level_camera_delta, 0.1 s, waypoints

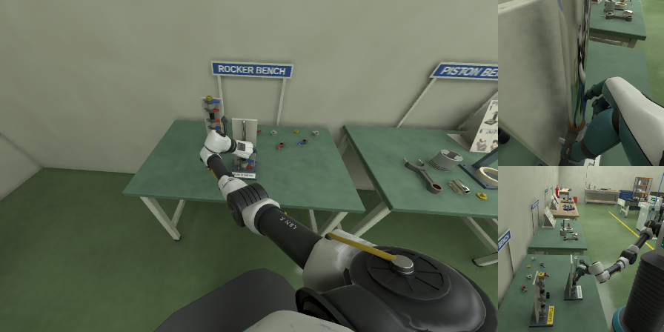R -7 549 636, 4 83 56, 100 -1 -5, 58, tips 15 -3 124, 15 96 126, 6 45 63, -10 43 56, -22 42 51. Base. Head -26 44. Camera 703, 1 72 70, 100 -2 0

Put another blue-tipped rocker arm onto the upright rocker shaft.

R500501500500500500485t500504501i500496501m500500500r501499500l501500500 B499501499 E501500
